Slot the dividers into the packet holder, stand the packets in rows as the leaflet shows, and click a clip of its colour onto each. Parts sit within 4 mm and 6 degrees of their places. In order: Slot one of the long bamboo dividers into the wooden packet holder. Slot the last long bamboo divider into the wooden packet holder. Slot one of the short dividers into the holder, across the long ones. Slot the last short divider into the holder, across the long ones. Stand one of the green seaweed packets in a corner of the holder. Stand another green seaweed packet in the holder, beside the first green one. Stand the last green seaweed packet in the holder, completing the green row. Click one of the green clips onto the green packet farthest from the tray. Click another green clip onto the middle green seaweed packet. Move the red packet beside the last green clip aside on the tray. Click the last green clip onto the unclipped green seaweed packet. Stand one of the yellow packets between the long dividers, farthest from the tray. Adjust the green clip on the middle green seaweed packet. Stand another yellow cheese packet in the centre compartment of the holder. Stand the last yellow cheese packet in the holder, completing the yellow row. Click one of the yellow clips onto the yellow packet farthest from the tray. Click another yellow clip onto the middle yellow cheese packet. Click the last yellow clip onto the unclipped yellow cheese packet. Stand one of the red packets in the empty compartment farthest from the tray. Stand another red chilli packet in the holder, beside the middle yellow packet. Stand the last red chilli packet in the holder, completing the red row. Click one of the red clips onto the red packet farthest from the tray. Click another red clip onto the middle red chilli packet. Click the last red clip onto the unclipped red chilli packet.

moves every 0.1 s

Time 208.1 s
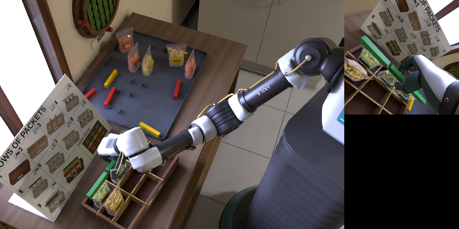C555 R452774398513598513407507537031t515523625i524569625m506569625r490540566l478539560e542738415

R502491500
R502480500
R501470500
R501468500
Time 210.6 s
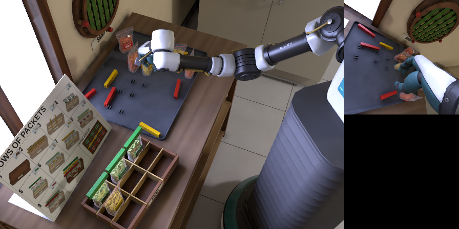C555 R480761493517598505433507574030t515524625i524569625m507569625r490540566l478539560e566736470

hold
hold
hold
hold
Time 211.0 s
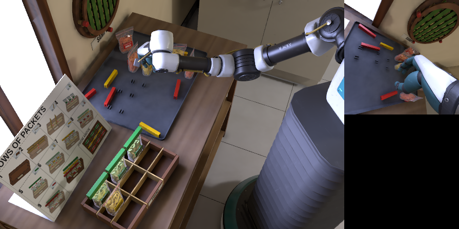C555 R480762493517598506433507574030t515524625i524569625m507569625r490540566l478539560e565736470

hold
hold
R500498506500496501500
R499498515499492502500
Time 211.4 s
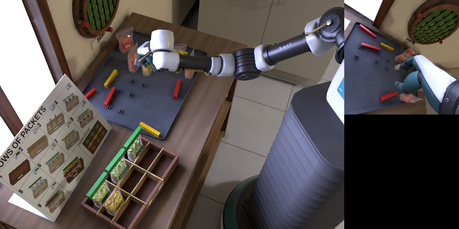C555 R480762493517598506432507573030t515524625i524569625m507569625r490540566l478539560e566736471

R499499525498487503500
R498499530497484503500
R497499533497482504500
R496498534497482504500
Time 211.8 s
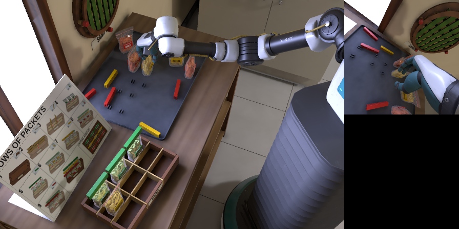C555 R478762507511599505416506554030t515524625i524569625m507569625r490540566l478539560e571734485

R496498534497481504500
R496498534496481503500
R497500534496481503500
R496500534496482503500
